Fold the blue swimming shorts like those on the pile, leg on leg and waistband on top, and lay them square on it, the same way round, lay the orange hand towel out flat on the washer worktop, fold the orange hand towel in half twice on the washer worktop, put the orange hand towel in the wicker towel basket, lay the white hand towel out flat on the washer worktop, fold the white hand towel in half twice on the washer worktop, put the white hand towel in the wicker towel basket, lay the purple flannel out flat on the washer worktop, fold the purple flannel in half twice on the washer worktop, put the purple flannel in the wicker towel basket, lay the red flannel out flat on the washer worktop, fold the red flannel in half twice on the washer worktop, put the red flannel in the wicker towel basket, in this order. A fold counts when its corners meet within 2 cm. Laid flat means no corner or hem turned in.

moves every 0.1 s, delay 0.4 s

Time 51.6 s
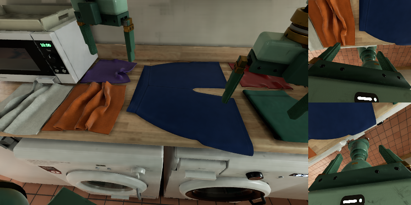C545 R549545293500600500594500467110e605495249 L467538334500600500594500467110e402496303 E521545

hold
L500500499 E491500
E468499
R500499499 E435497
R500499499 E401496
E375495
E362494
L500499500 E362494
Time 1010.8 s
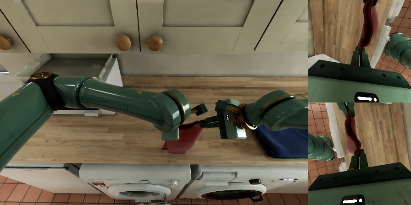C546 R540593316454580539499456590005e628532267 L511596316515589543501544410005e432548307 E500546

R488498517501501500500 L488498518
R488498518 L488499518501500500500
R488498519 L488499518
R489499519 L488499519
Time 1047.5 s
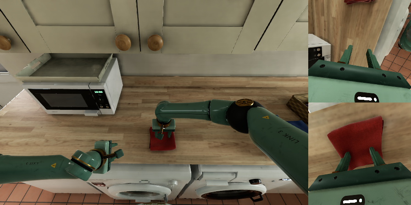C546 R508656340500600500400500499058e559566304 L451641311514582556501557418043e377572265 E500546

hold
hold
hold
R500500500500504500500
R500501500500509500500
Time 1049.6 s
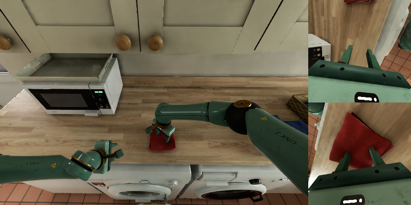C546 R508658339500600500429500570058e558567304 L451641311514582556501557418043e377572265 E500546

R501500499500517500500
R500500499500517500500
R500500499500518500500
R500501499500518500500
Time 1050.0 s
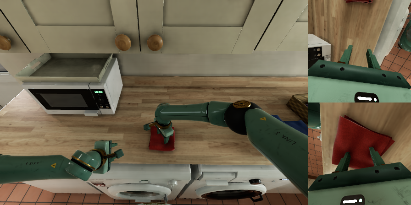C546 R508659339500600500453500588058e558567304 L451641311514582556501557418043e377572265 E500546

R500501499500518500500
R500500498500517500500
R500500498500517500500
R500500499500518500500
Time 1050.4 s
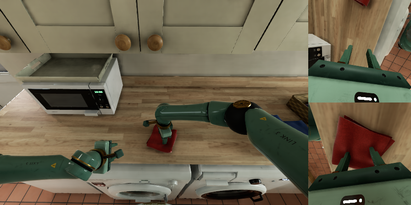C546 R508659339500600500478500598058e558567304 L451641311514582556501557418043e377572265 E500546

R500500499500518500500
R500501498500518500500
R500501498500518500500
R500500498500517500500
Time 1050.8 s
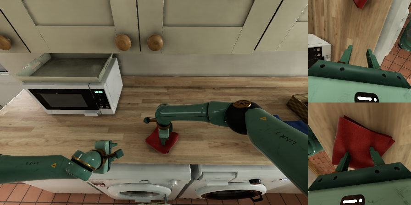C546 R508659338500600500504500600058e558566304 L451641311514582556501557418043e377572265 E500546

R500500498500517500500
R500501498500518500500
R500501498500518500500
R500500497500518500500
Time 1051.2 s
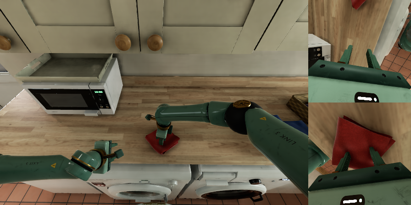C546 R508659338500600500531500595058e558566304 L451641311514582556501557418043e377572265 E500546

R501500497500518500500
R501501497500517501500
R500501496500517501500
R500501495500518500500
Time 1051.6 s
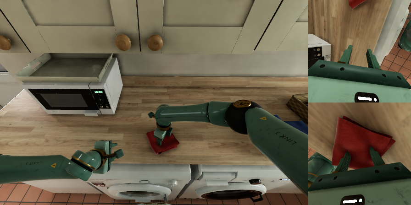C546 R508660337500600500555500584058e558566304 L451641311514582556501557418043e377572265 E500546

R500500494500518500500
R500500494500518500500
R500501493500518500500
R500501492500517500500
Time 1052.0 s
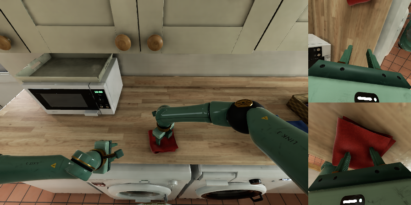C546 R508660335500600500575500566058e559566304 L451641311514582556501557418043e377572265 E500546

R500500491500517500500
R500500490500518500500
R500501488500517500500
R500501486500515500500
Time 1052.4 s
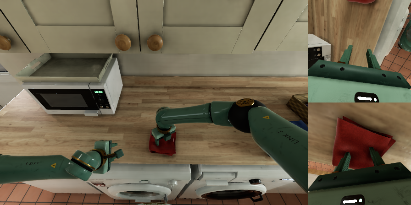C546 R508660333500600500588500547058e560565304 L451641311514582556501557418043e377572265 E500546

R500501484500514500500
R500501482499514500500
R500501482499510500500
R501501483500505500500
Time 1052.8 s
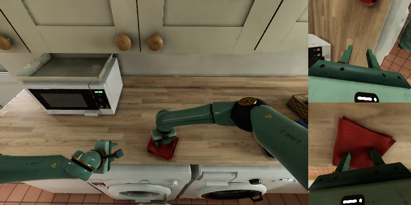C546 R508660328500600500598500520058e562564305 L451641311514582556501557418043e377572265 E500546

R501501485500502500500
R500500487
R500501490
R500501492
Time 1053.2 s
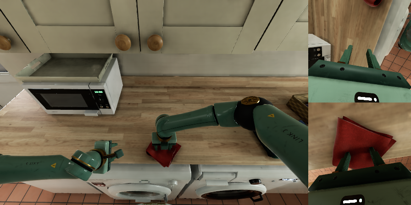C546 R508660321500600500600500502058e564563305 L451641311514582556501557418043e377572265 E500546

hold
hold
hold
hold
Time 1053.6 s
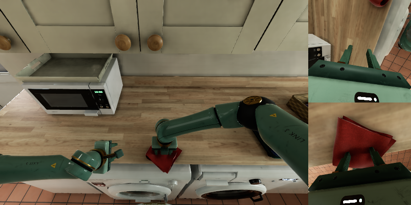C546 R508660317500600500600500501058e565563305 L451641311514582556501557418043e377572265 E500546

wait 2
R500501499500500500500
R500501500500503500500
R500500500500507500500
R500500501500510500500
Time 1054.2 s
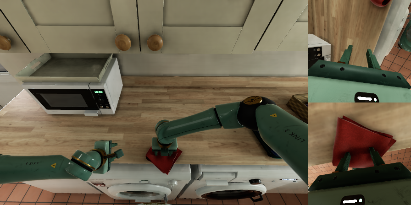C546 R508660316500600500600500501058e565563305 L451641311514582556501557418043e377572265 E500546

R501501502500512500500
R501501502500513500500
R500500502500514500500
R500501503500514500500
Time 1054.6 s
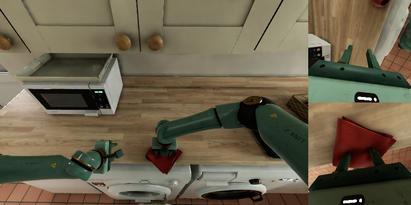C546 R508660316500600500600500493058e565563305 L451641311514582556501557418043e377572265 E500546

R500501503500513500500
R500500503500513500500
R500500503500514500500
R500501503500514500500
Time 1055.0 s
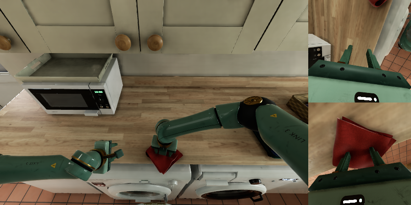C546 R508660317500600500596500473058e565563305 L451641311514582556501557418043e377572265 E500546

R500501502500513500500
R500500502500513500500
R500500502500513500500
R500501501500514500500
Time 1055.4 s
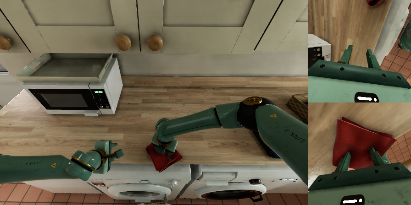C546 R509660318500600500590500457058e565564305 L451641311514582556501557418043e377572265 E500546

R500501500500514500500
R500501500501514500500
R500500500501513500500
R500501500500511500500
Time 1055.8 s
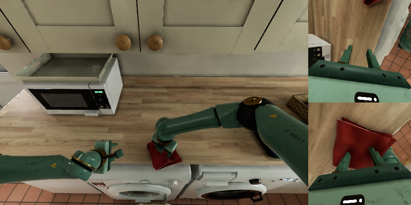C546 R509660319500600499578500438058e565564305 L451641311514582556501557418043e377572265 E500546

R500501500500509500500
R500501499500507500500
R501500500500505500500
hold
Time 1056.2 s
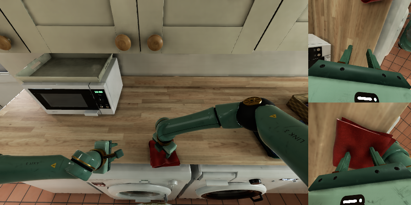C546 R508660319500600500564500423058e565564305 L451641311514582556501557418043e377572265 E500546

R500501500
R500501500500500500500
hold
R500499500
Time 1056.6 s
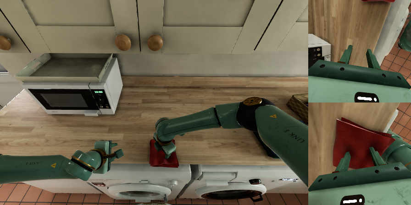C546 R508660319500600500557500418058e565564305 L451641311514582556501557418043e377572265 E500546

R500491500500498500500
R500483500501495500503
R501481500501492499500
R501483499501490499500
R501487499502487499500
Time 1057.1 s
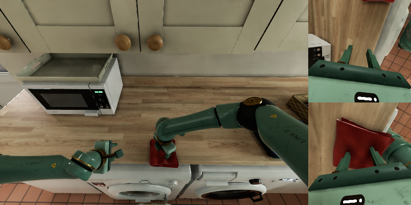C546 R508659319500600500556500417058e566563305 L451641311514582556501557418043e377572265 E500546

R501492499503484498500
R502494499503483498500
R502495498503483498500
R502496498503483498500
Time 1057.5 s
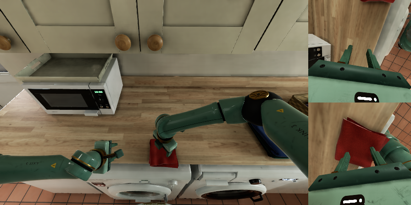C546 R509652319500600502566501425061e568558306 L451641311514582556501557418043e377572265 E500546

R502496497504483498503
R502496496504483498500
R503497496503483498500
R503498496503483498500
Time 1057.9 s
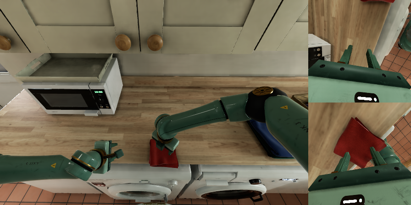C546 R509649318502600507583502444061e568556307 L451641311514582556501557418043e377572265 E500546

R503498496503483498500
R503498496503483498500
R503498496503483498503
R503499496504484498500e501495501
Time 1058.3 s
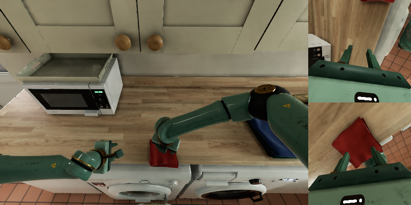C546 R510648317502599513594502467064e569555307 L451641311514582556501557418043e377572265 E500546

R503499496504484498500
R503499495505484496500
R504500495506485494500
R504500496506485494500
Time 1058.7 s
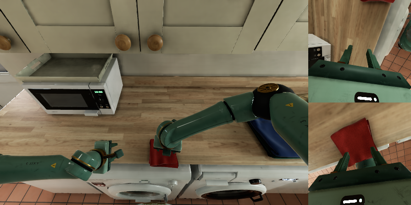C546 R512647315501598518600500492067e570553307 L451641311514582556501557418043e377572265 E500546

R505499495506485494503e499504499
R505499495506486493500e504510497
R506500494506486493500e505513496
R505500495507485494500e504509497
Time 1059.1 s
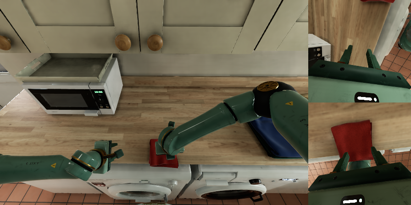C546 R513647313502597526599494515067e569553307 L451641311514582556501557418043e377572265 E500546

R505500494507485494500e504510496
R505500494506485494500e507513494
R505500494506485494500e509515493
R505500494506485494503e509515493
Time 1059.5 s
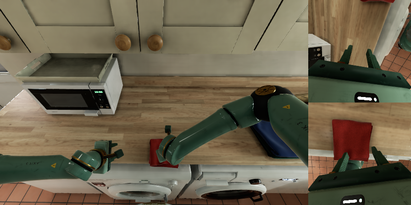C546 R515647311504593536592482535070e571557306 L451641311514582556501557418043e377572265 E500546

R505500494507486494500e509516492
R505500493507486494500e509516491
R504500493506485493500e509515491
R504501494507486492500e507516490
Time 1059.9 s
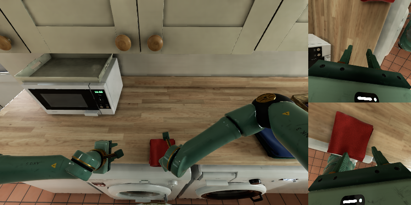C546 R518647309503589545580471553071e575563304 L451641311515582556501557418043e377573265 E500546

R504501494508487491500e505518489
R505500492508488490503e504518489
R505500492508489490500e502518489
R505501492508490489500e499517490
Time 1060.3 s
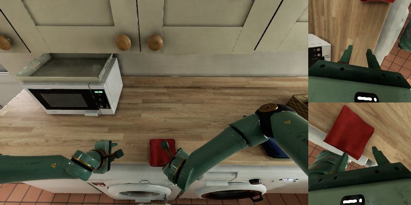C546 R520647306501584554563458565073e578569300 L451641311514582556501557418043e377572265 E500546

R504502492508489489500e499517489
R504502492508489490500e502518487
R504503492508489490503e504518485
R504504493508489489500e503517485
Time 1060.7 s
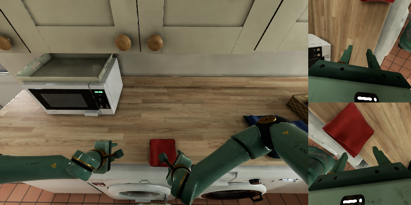C546 R522647304502577564544442569076e579576295 L451641311514582556501557418043e377572265 E500546

R504504494509489489500e502515486
R503504496509489490500e503513488
R503506497508490491500e503511489
R503511498505493493500e502510489
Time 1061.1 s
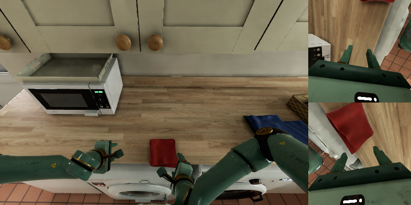C546 R523649300502568573522429566079e581584289 L451641311514582556501557418043e377572265 E500546

R503517498e502509489
R503521499501499499500e501510489
R503522500e501510489
R502518500e500508491
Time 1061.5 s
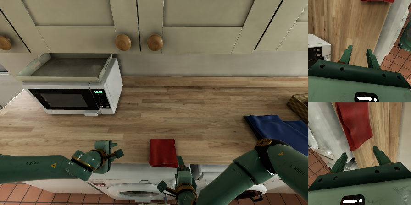C546 R525651299500559581501419559079e582589284 L451641311514582556501557418043e377572265 E500546

R501513499e500505494
R500506499e500502497
hold
R500500500
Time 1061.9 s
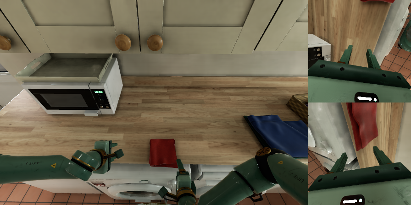C546 R526659299500557582499418557079e582592281 L451641311514582556501557418043e377572265 E500546

hold
R500500500
R499501502
R498503505500500500495
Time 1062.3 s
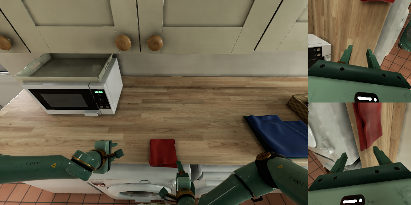C546 R526663299499558582499418558079e582594279 L451641311514582556501557418043e377572265 E500546

R497504508
R497504510500500500497
R497503510
R498502511499500500496
R499501511
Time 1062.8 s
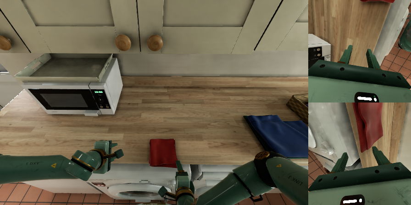C546 R525664301499558582499418558074e580593280 L451641311514582556501557418043e377572265 E500546

R499500512500500500496
R500500513
R500500513500500500497
R500499510
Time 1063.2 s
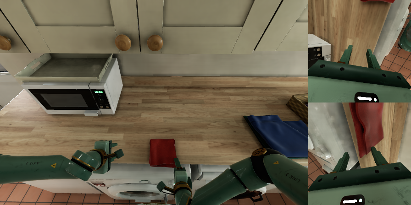C546 R524665305499558581499419558067e579592282 L451641311514582556501557418043e377572265 E500546

R500498507499500500497
R500494503
R500490501498500500497
R501489500496500500500
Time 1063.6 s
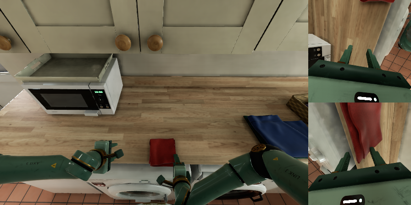C546 R524665310500558581499419558060e578591284 L451641311514582556501557418043e377572265 E500546

R501489500496500500495
R500489500495500500500
R500490501494500500497
R500492503495500500500
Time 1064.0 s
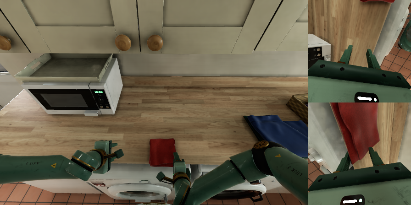C546 R524662312500561579499421561054e580588286 L451641311514582556501557418043e377572265 E500546

R500494503496500500500
R500496504497500500500
R500498503497500500500
hold
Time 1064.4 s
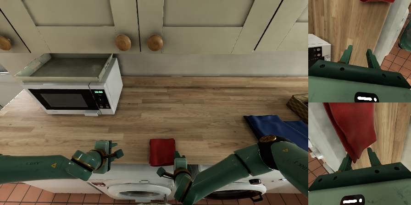C546 R524658312499567574499426567046e583584288 L451641311514582556501557418043e377572265 E500546

R500499501500500500497
hold
hold
hold
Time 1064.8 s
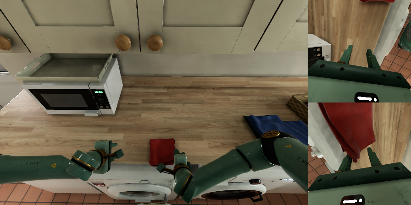C546 R524657313499570572499428570046e584582290 L451641311514582556501557418043e377572265 E500546

hold
R501501498500500500494
R501502497500500500488
R500503497
R500502497500500500493
R500502497
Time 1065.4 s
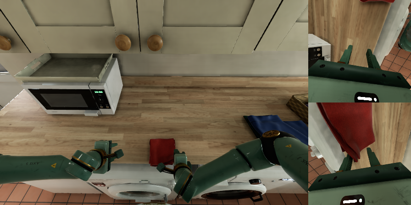C546 R524656314499569572499428569037e584582290 L451641311514582556501557418043e377572265 E500546

R500502497500500500492
R500503497
R500502497500500500492
R500502497
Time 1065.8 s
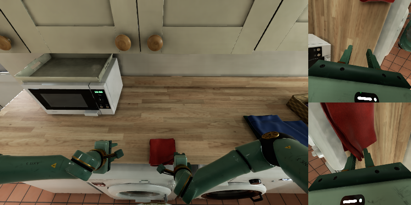C546 R524658312499569572498428569024e584583289 L451641311514582556501557418043e377572265 E500546

R500502497500500500495
R500502498500500500495
R500502498
hold
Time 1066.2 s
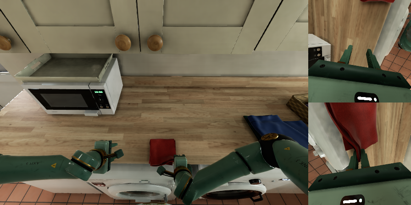C546 R524659311499569572499428569009e583584288 L451641311514582556501557418043e377572265 E500546

hold
hold
hold
hold
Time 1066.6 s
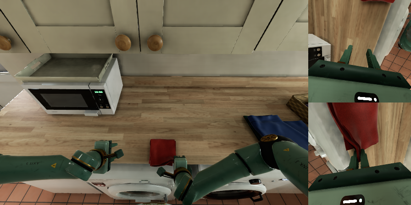C546 R524660310499569572499428569008e583585288 L451641311514582556501557418043e377572265 E500546

R499496500500501500500e498498503
R497491502501501500500
R495487504503502500500
R493485504504502500500
R492484505504503500500
R491484507504503500500
R489485507504504500500
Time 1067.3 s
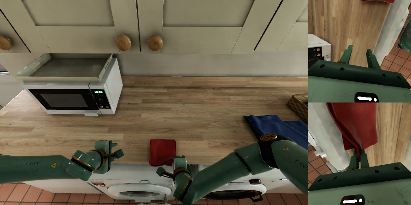C546 R523657311500569573500427569007e583584288 L451641311514582556501557418043e377572265 E500546

R488486507505504500500
R488490506505504499500e486507499
R488495505505504499500
R488503502506505500500
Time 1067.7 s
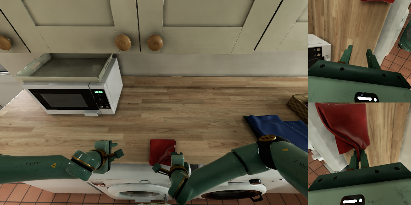C546 R520651314503565576502424565007e580586288 L451641311514582556501557418043e377572265 E500546

R489510499507505500500
R494513496508503499500
R499513495508501499500
R504513495507500499500
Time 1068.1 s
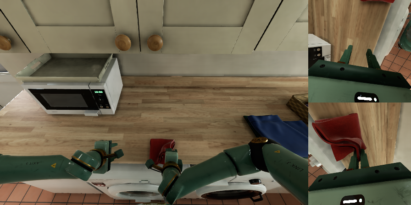C546 R515648316509560580506420559007e574590286 L451641311514582556501557418043e377572265 E500546

R508513495507500499500
R508511495507499499500
R507508496506498499500
R506506498504499499500
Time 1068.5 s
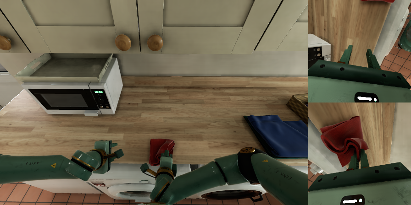C546 R513653315513550585507414550007e569596281 L451641311514582556501557418043e377572265 E500546

R505504499503499500500
R503502499
hold
hold
